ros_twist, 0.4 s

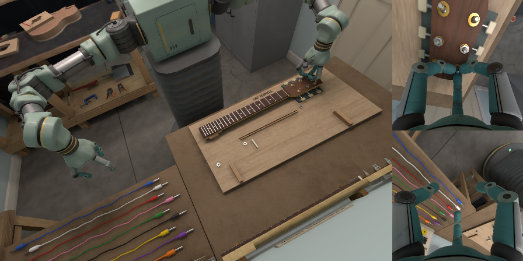R 421 -482 165, 0 0 -100, -36 93 0, 80, tips 0 -48 147, 42 24 147, -42 24 147. L 387 476 53, 2 -5 -100, -69 -72 2, 8, tips 0 12 132, 10 -6 132, -11 -6 132. Base. Camera 825 -177 739, -53 9 -84, 41 90 -16

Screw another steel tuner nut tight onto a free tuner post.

right_twist: {linear: {x: 0.000, y: 0.000, z: 0.000}, angular: {x: 0.00, y: 0.00, z: 0.00}}
right_gripper: {position: 0.080}
right_thumb: {thumb_x: 0.000, thumb_y: 0.000, thumb_z: 0.000}
right_index: {index_x: 0.000, index_y: 0.000, index_z: 0.000}
right_middle: {middle_x: 0.000, middle_y: 0.000, middle_z: 0.000}
left_twist: {linear: {x: 0.000, y: 0.001, z: 0.008}, angular: {x: -0.05, y: 0.11, z: 2.12}}
left_gripper: {position: 0.012}
left_thumb: {thumb_x: 0.000, thumb_y: 0.003, thumb_z: 0.000}
left_index: {index_x: 0.000, index_y: 0.000, index_z: 0.000}
left_middle: {middle_x: 0.000, middle_y: 0.000, middle_z: 0.000}
cmd_vel: {linear: {x: 0.000, y: 0.000}, angular: {z: 0.000}}
